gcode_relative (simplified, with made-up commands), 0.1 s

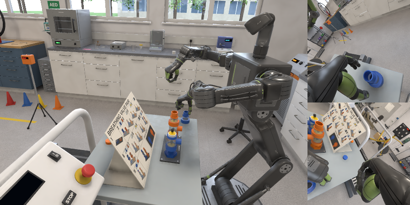R 422 -259 249, 1 -1 -100, 90 43 1, 0, tips 17 42 103, 21 51 105, 7 44 66, -10 42 58, -22 41 53. L 345 -160 93, 0 1 -100, -60 80 1, 74, tips 15 -2 125, 23 -91 126, 6 -91 125, -10 -41 66, -22 -39 60. Base. Camera 648 983 692, -8 -90 -43, -100 8 3

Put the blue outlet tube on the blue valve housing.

T1 G91 G1 X0.0 Y0.0 Z0.0 A0.0 B0.0 C0.0 S0.5
T1 M100 (thumb) -0.6 -3.5 3.7
T1 M100 (index) -0.7 2.3 3.3
T1 M100 (middle) 0.0 0.0 -1.2
T1 M100 (ring) 0.1 0.4 -0.9
T1 M100 (little) -0.5 0.2 -1.0
T2 G91 G1 X-1.6 Y-1.1 Z-2.6 A0.0 B0.0 C0.0 S73.6
